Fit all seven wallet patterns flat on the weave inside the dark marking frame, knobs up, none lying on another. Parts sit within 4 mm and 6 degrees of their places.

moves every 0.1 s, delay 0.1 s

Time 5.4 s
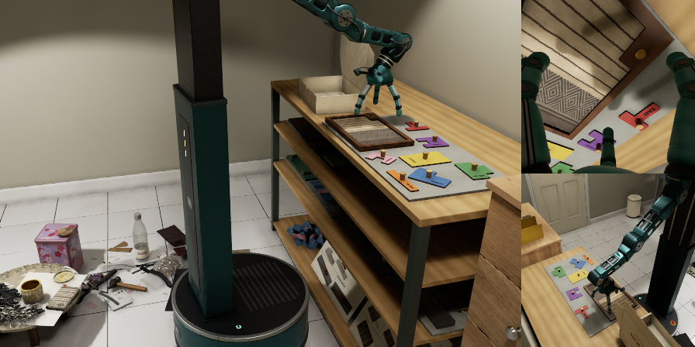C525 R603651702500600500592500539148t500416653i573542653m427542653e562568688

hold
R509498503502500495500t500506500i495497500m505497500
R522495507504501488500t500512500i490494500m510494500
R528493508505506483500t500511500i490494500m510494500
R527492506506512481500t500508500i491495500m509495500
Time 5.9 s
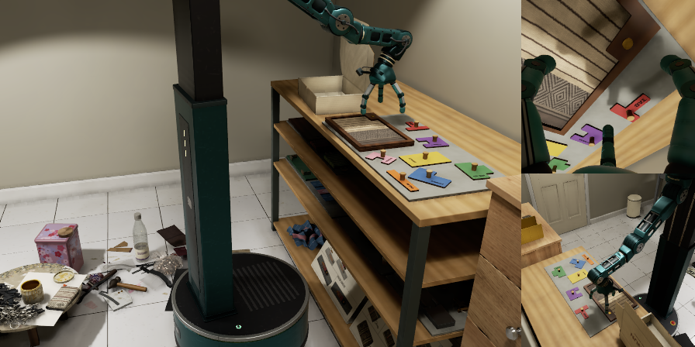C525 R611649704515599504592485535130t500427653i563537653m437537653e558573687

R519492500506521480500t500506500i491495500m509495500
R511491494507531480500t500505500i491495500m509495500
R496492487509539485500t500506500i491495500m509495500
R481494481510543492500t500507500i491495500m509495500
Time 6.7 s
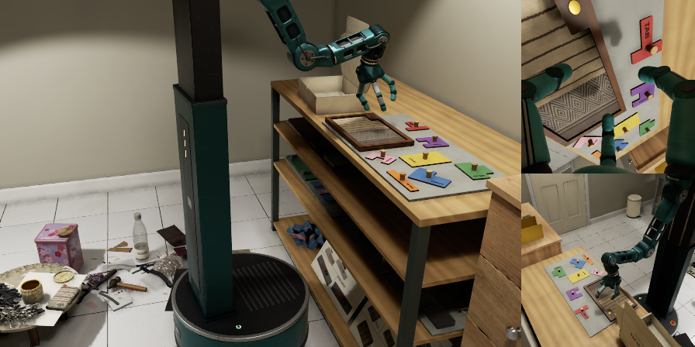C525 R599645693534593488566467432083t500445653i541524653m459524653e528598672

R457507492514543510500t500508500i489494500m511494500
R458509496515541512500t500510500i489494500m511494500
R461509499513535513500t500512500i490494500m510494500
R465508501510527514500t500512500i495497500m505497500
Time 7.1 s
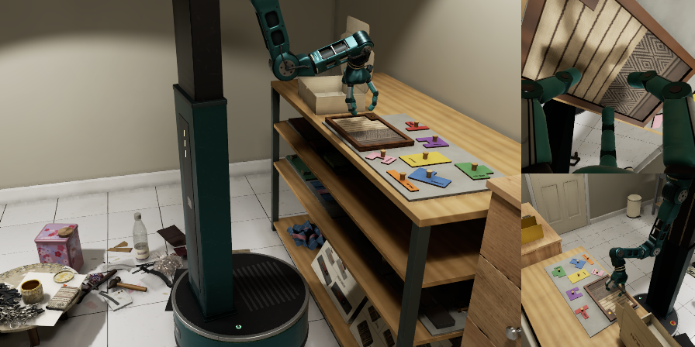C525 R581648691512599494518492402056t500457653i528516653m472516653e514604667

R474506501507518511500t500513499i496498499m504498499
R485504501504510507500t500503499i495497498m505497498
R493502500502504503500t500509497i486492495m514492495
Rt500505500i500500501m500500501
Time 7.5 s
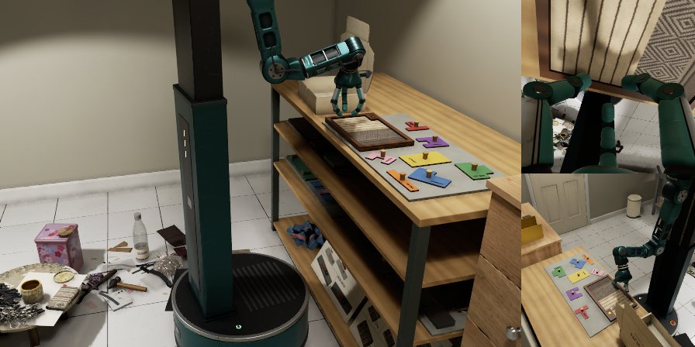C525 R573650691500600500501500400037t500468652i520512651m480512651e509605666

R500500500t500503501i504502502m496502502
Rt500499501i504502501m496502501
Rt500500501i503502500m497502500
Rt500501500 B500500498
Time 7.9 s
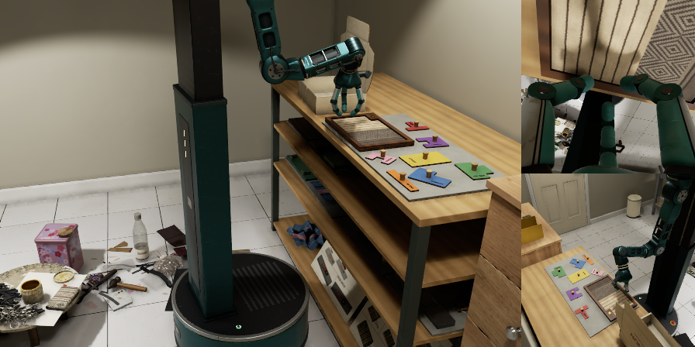C525 R573650691500600500501500400038t500471652i523513652m477513652e508605666

B500500492
B500500484
B500500475
R500500499 B500500467
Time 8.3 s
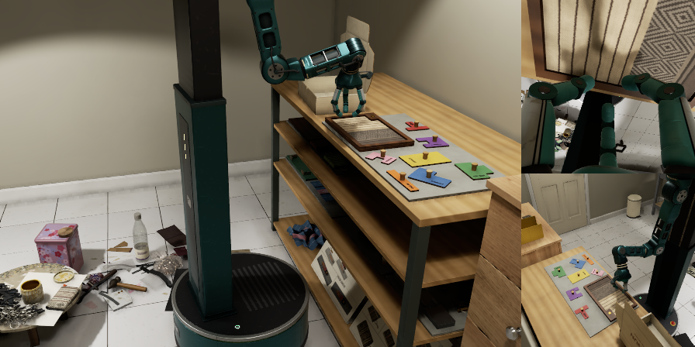C525 R574650687500600500497500400040t500472652i524514652m476514652e509605664

B500500460
R500500499 B500500453
B500500446
B500500440
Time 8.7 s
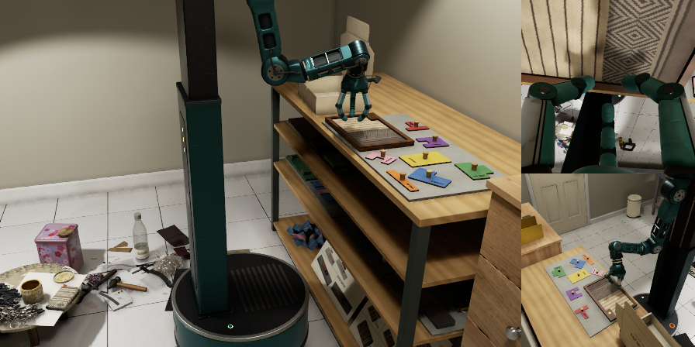C525 R578650673500600500483500401040t500472652i524514652m475514652e510605660

B500500435
B500500431
R500500499 B500500426
B500500422
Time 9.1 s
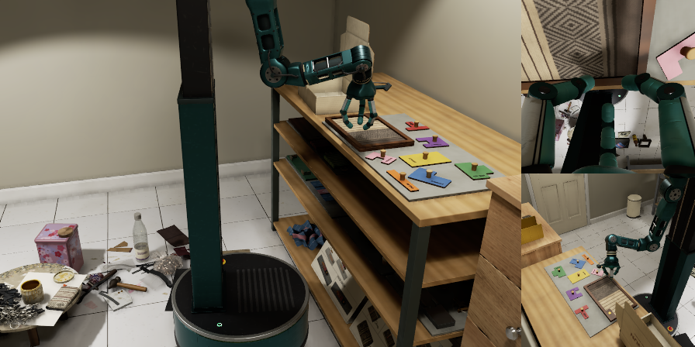C525 R579650652500600500463500407040t500472652i524514652m475514652e510605653

B500500419
B500500418
B500500416
B500500416
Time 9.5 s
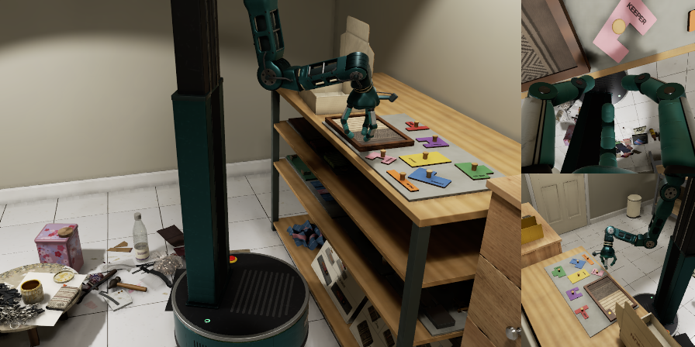C525 R575650627500600500442500419040t500472652i524514652m475514652e508605645

B500500415
B500500417
B500500419
B500500422
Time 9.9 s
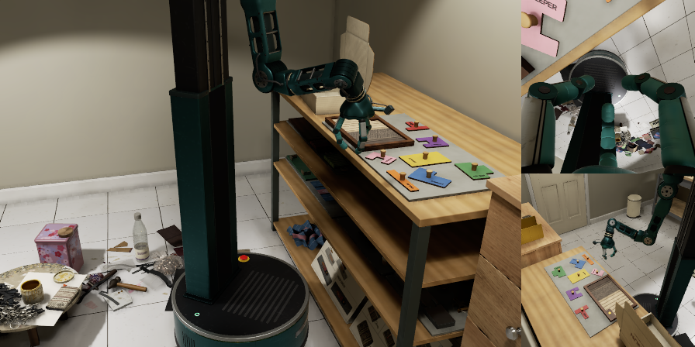C525 R565650604500600500423500436040t500472652i524514652m475514652e504605638

B500500425
B500500429
B500500434
B500500440
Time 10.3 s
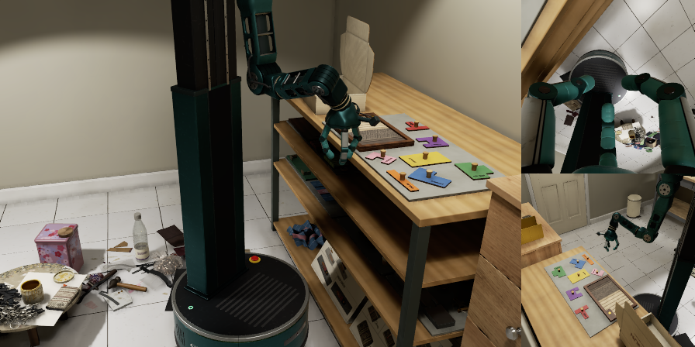C525 R551650586500600500411500454040t500472652i524514652m475514652e499605632

B500500446
B500500452
B500500460
R501500501 B500500467
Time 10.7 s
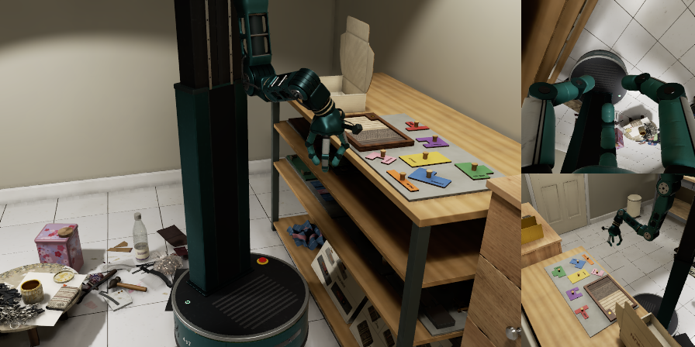C525 R540650576500600500406500467040t500472652i524514652m475514652e496605629

B500500475
B500500483
R501500500 B500500491
B504500497
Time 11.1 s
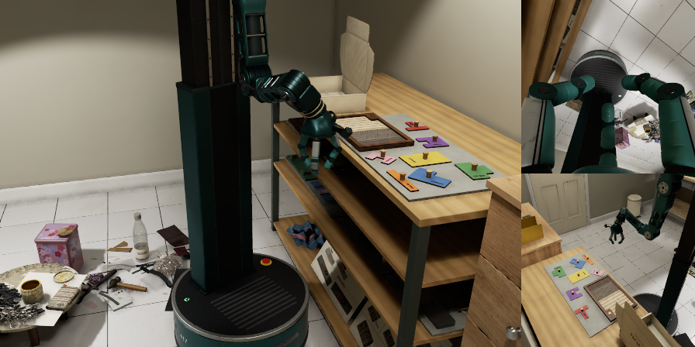C525 R536650573500600500404500472040t500472652i524514652m475514652e494605628

B515500500
B530500501
B544500500
B554500500
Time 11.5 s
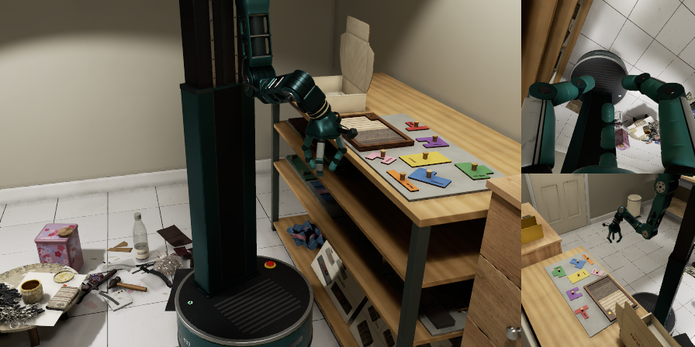C525 R542650565501600499404500472040t500472652i524514652m475514652e501605619

R503502496 B557500500
B554500500
B546500500
B534500500
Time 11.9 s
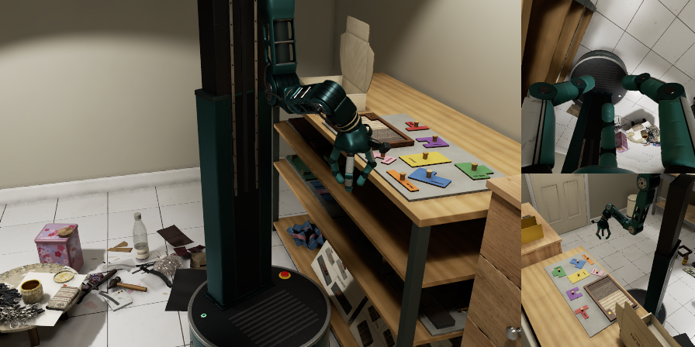C525 R558650545500600500404500472040t500472652i524514652m475514652e515605601

B518500500
hold
hold
hold
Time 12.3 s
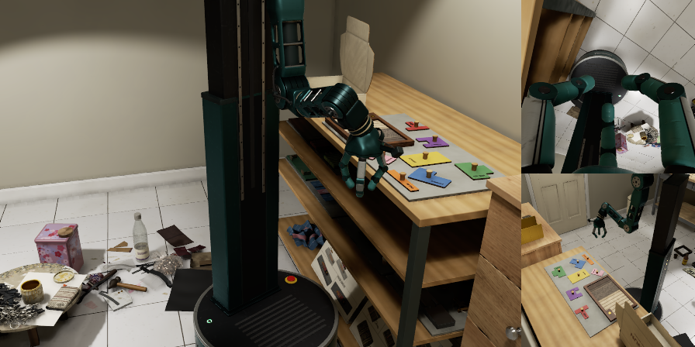C525 R560650542500600500404500472040t500472652i524514652m475514652e518605598

hold
hold
hold
R501500502
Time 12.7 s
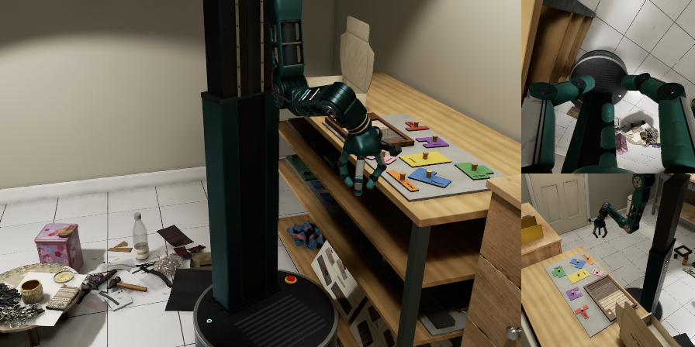C525 R560650542500600500404500472040t500472652i524514652m475514652e518605598

R502499508
R507499519500501500500
R514500529500502500500
R521501541500502500500
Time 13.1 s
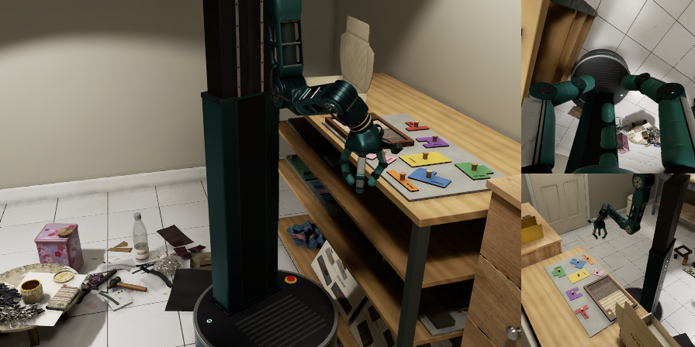C525 R563650550500600500404500474040t500472652i525514652m475514652e517605603

R526501550500503500500
R529500555500503500500
R532499555500503499500
R537500552501504499500
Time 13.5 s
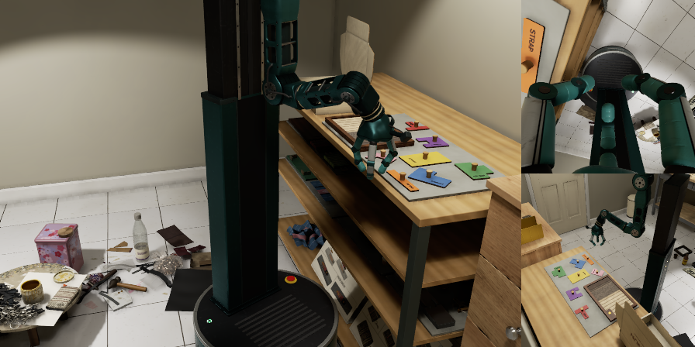C525 R576650572499600499402499478040t500472652i525514652m475514652e511606612

R543501547501504499500
R550500539501504499500
R555500531501504499500
R560501521500505499500
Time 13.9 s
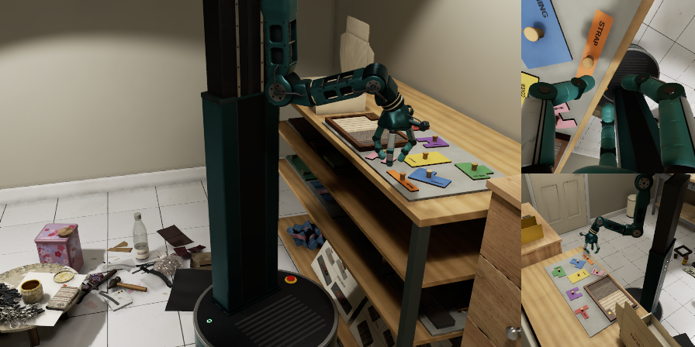C525 R596650589499600500401499484040t500472652i525514652m475514652e518605609

R560502512500505499500
R551507505501504499500
R540512501501503499500
R525513498
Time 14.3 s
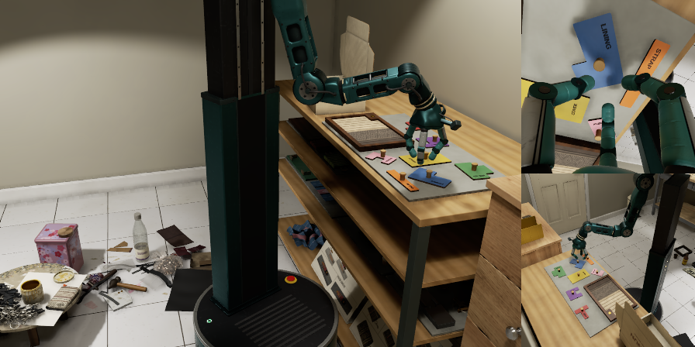C525 R618653593499600500401499490040t500472652i525514652m475514652e536602605

R512511498
R504506498
R501502499
hold
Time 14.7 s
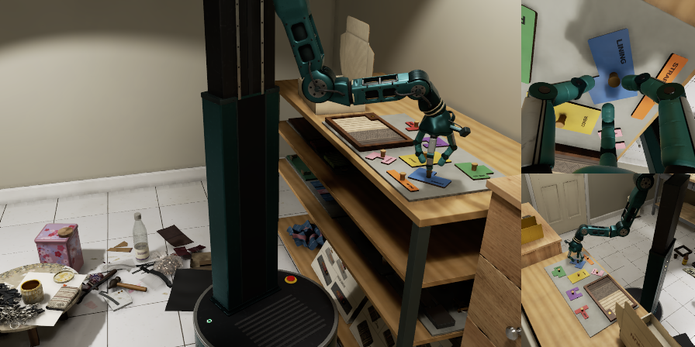C525 R621656593500600500401500490040t500472652i525514652m475514652e539601605

hold
R498507495t500502500i498499500m502499500
R496514492t500508500i493496500m507496500
R497517494t500512500i490494500m510494500
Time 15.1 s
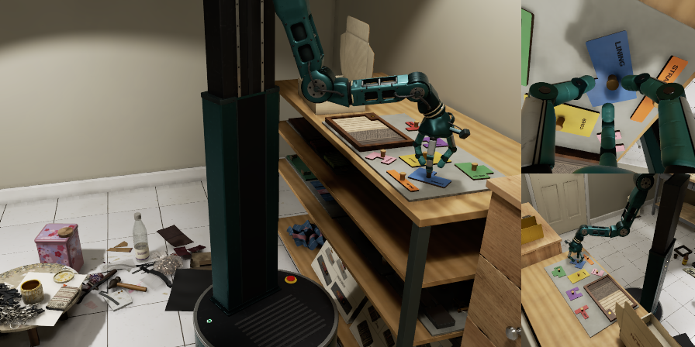C525 R620660591500600500401500490035t500475652i522513652m478513652e538602604

R499516498t500512500i490494500m510494500
R500509500i493496500m507496500
R500503500t500506498i492496497m508496497
Rt500513493i483490490m517490490
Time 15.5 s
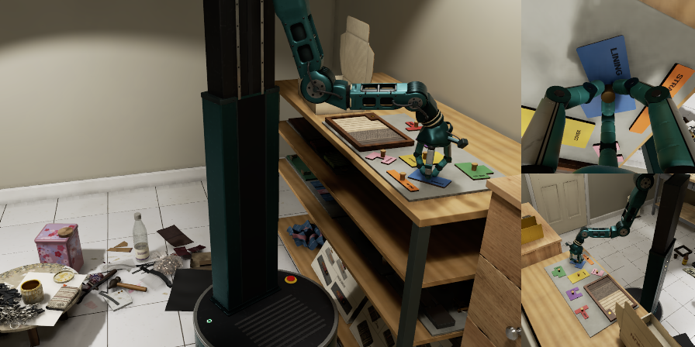C525 R620664591500600500401500490012t500486652i512507652m487507652e538602604

Rt500513493
hold
R500499500t500512494i485491491m516491490
R500496500t500513494m517490490
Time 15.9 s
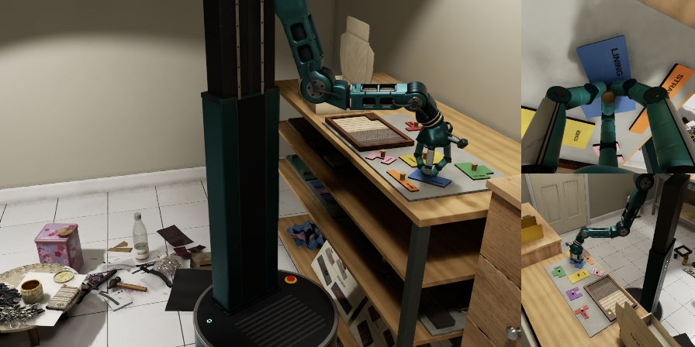C525 R620664591500600500401500490009t500488651i511506651m489507651e538602604

R500492500t500513493i484491490m517490489
R500486500
R500483500
R500485500
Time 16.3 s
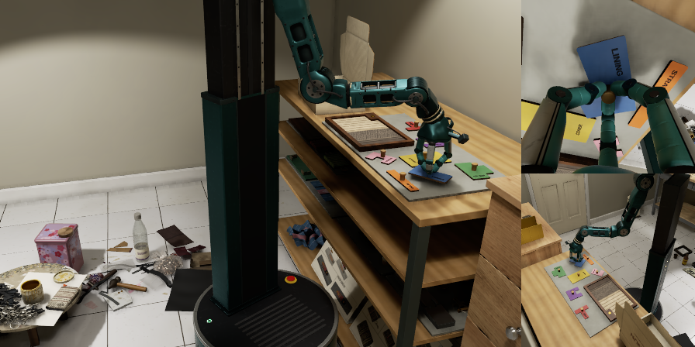C525 R620659591500600500401500490008t500488651i511506651m489507651e538602604

R500489500t500513493i483490489m518490489
R500494500
Rt500514493m518489488
Ri482490489
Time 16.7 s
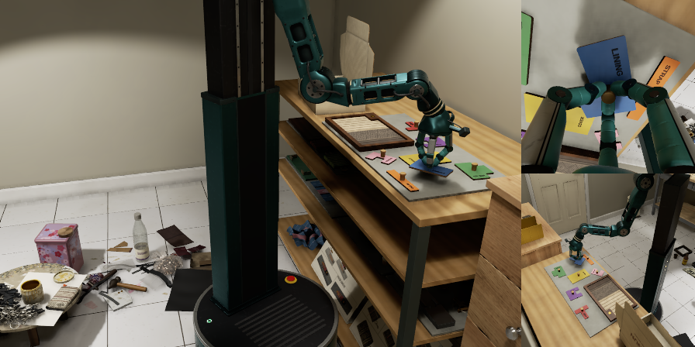C525 R620656591500600500401500490008t500488651i511506651m489507651e538602604

hold
R500499500t500515492i482489488m519489487
R501495503500499500500
R501491508500495500500
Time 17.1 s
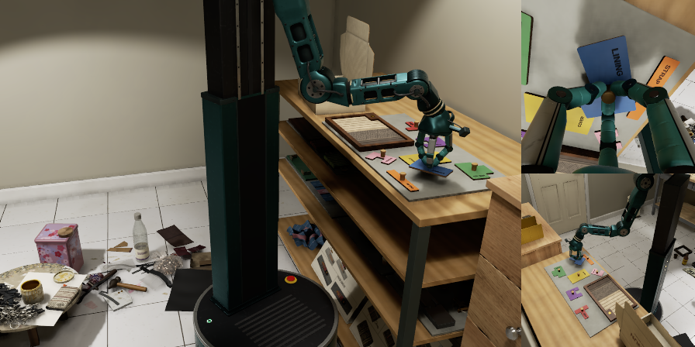C525 R620655591500600500401500489008t500488651i511506651m489507651e538602604

R503488520500487500500
R504487534500478500500
R503491549500468501500
R501497560500461501500
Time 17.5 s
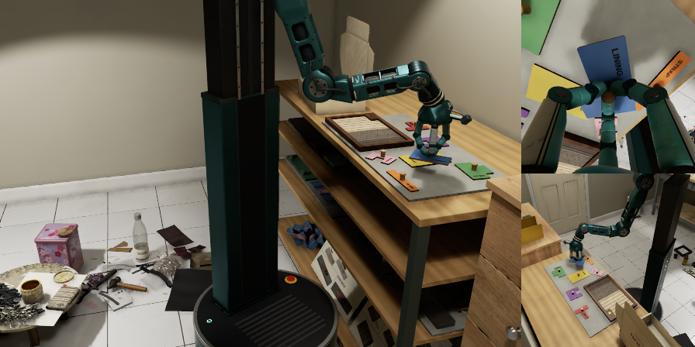C525 R621650605500600500409500459008t500488651i511506651m489507651e540601607

R497500565500456500500
R494500565500453500500
R491500562501452501500
R489500557501452501500
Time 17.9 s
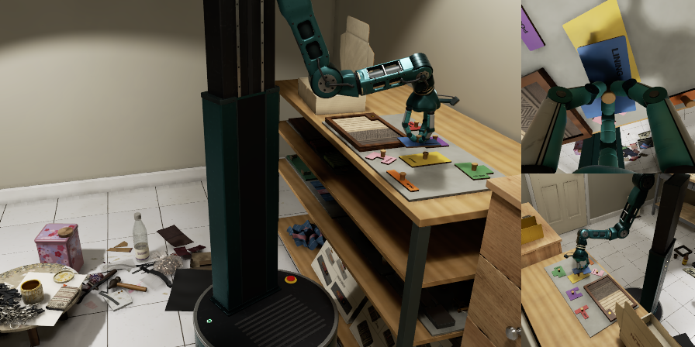C525 R619650632500600499454499411008t500488651i511506651m489507651e546599613

R486500552501452501500
R485500548501453501500
R486500543501453501500
R487500538500452501500
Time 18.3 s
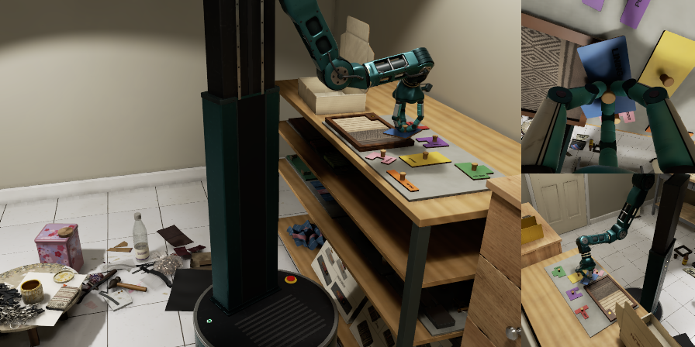C525 R613650653500600499523499403008t500488651i511506651m489507651e553595620

R489502532500453501500
R492505527500456502500
R495511521500462502500
R497516515501471501500
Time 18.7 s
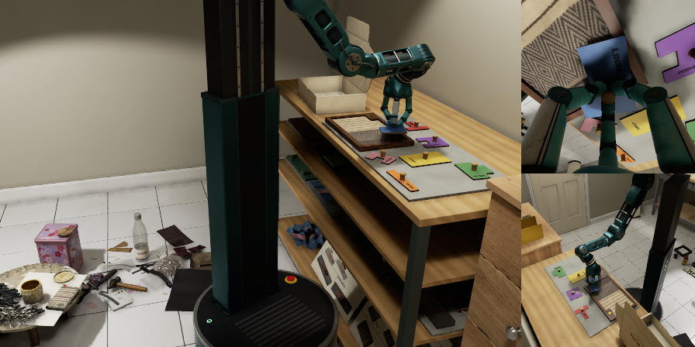C525 R610653665500600498577499436008t500488651i511506651m489507651e563587630

R498516508501482500500
R499512504500490500500
R500506501
hold
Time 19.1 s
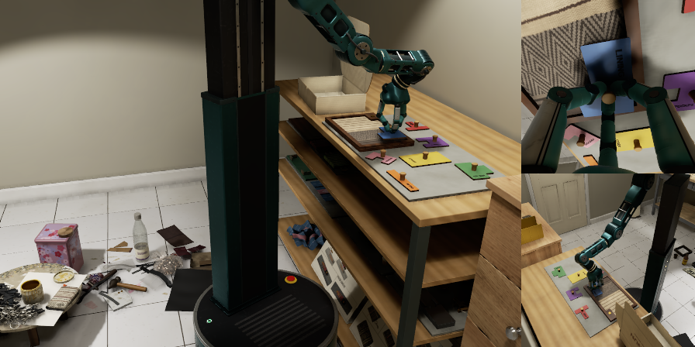C525 R609658667499600498588500452008t500489651i511506651m489507651e567582634

hold
R501499499500495500500
R502499499500491500500
R501500500500493500500t500514492i482490489m518489488
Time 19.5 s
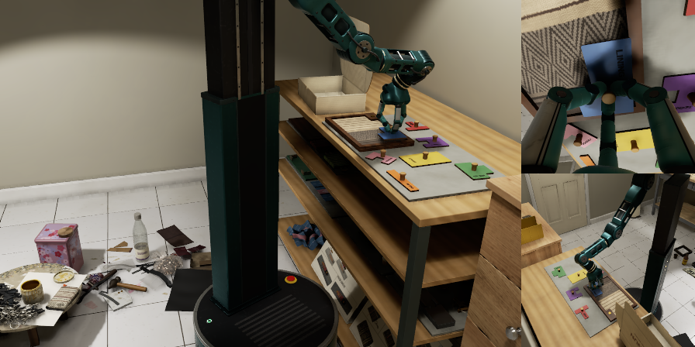C525 R610658667500600499591500458008t500489651i511506651m489507651e568581635

hold
R500501500
R500502500
R500503500
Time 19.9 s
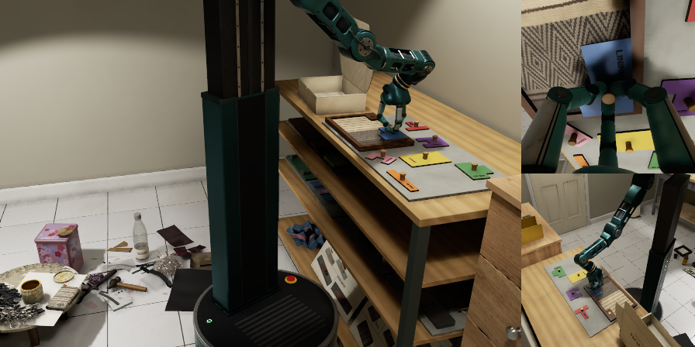C525 R610659667500600498592500460008t500489651i511506651m488507651e569580635

R500504500
R500504500
R500503500
R501502500
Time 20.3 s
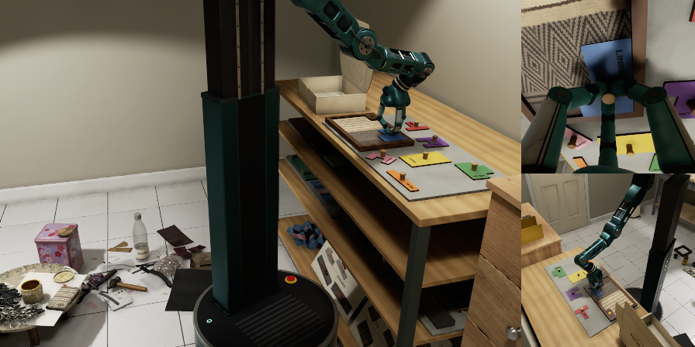C525 R610660667499600498592500460008t500489651i511506651m488507651e570579636

R501502499
R500501499
hold
hold
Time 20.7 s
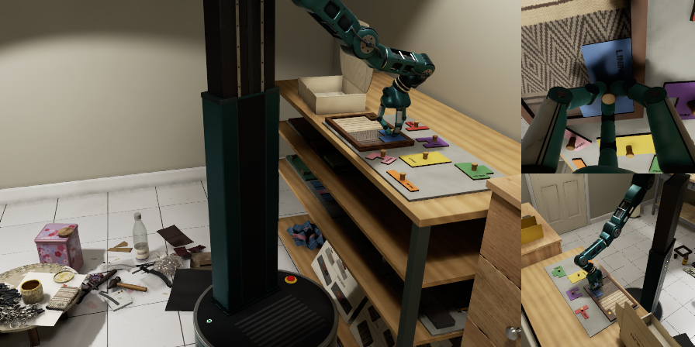C525 R610661667500600498592500460008t500489651i511506651m488507651e570578636

R500501500t500507497i491495495m510494495
Rt500499500i499500500m501500500
Ri501500500m499500500
Rt500499500i501501500m499501500
Rt500499499i502501499m499501499
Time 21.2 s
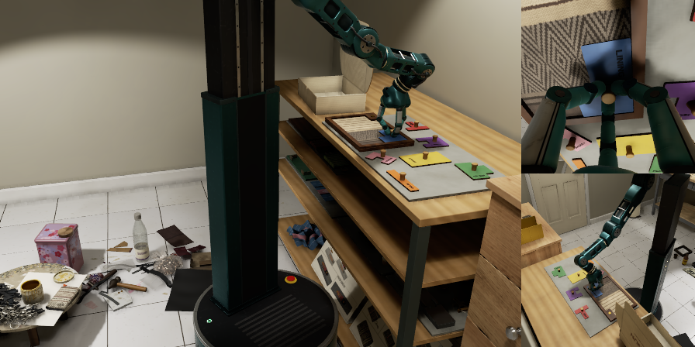C525 R610661667500600498592500460012t500487652i512507652m486508652e571578636

R500500500t500498499m498501499
R500495500t500489500i508505500m492505500
R500489500t500486501i511506501m490506501
R499483500
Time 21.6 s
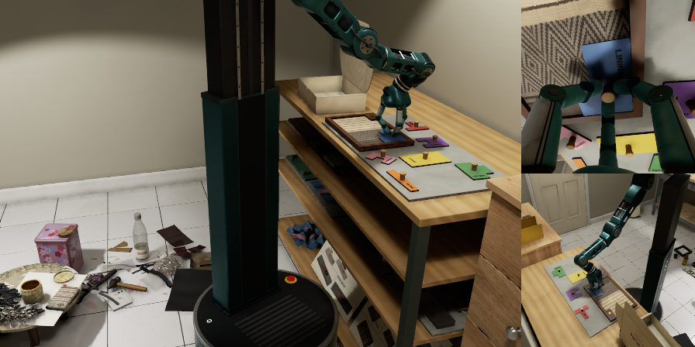C525 R610659667500600498591500460029t500477652i519511651m480512652e569579636

R501478500500501500500i505503501
R506476500501504498500
R511476497502509496500
R511483484502516497500
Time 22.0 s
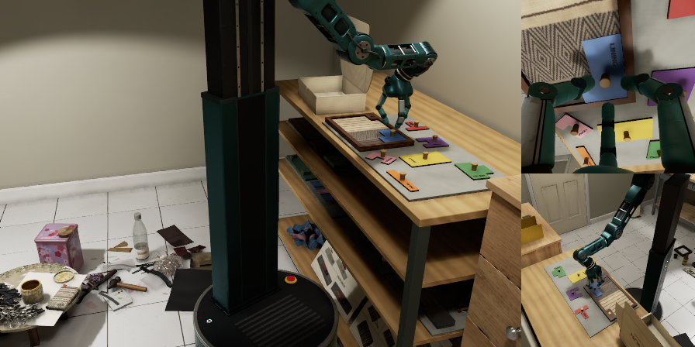C525 R612649667503600500589498454039t500472652i524514652m476514652e566583633

R510490469501523500500
R510496454500531502500
R513499443500536503500
R518501440500538502500
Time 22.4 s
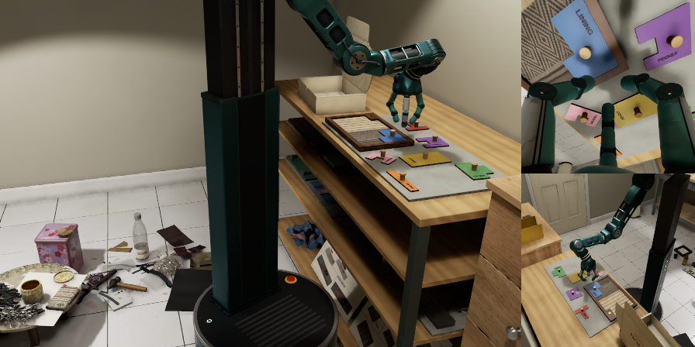C525 R617646649501600500561499421039t500472652i524514652m476514652e563589621

R522500443500537501500
R521500452500531500500
R517500463500524499500
R510500477500514499500
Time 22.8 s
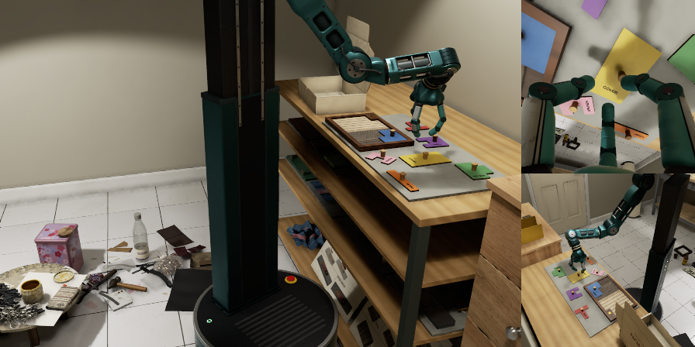C525 R626647628500600500519500402039t500472652i524514652m476514652e563590610

R504500489500507500500
R502500496
hold
hold
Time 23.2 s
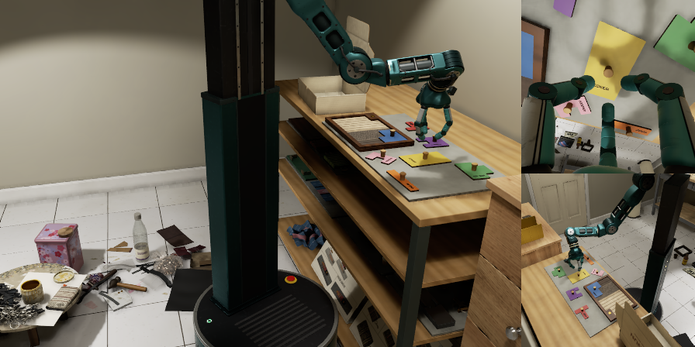C525 R627647625500600501512501401039t500472652i524514652m476514652e563589609

hold
R499502500
R499509500e499510501
R500517500e499518501
R500520500e500522501
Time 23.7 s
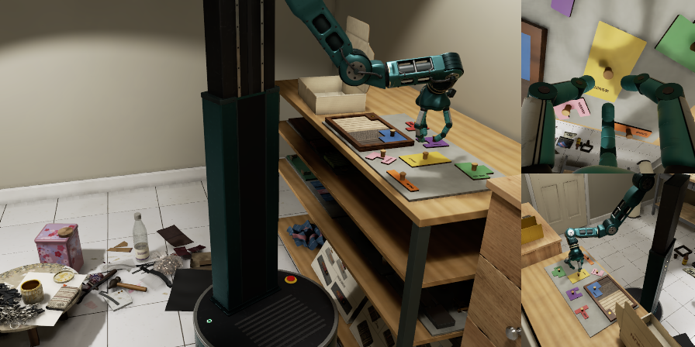C525 R627651625500600500512500401039t500472652i524514652m476514652e563593609

R501518500e500520500
R500513500e500514500
hold
hold
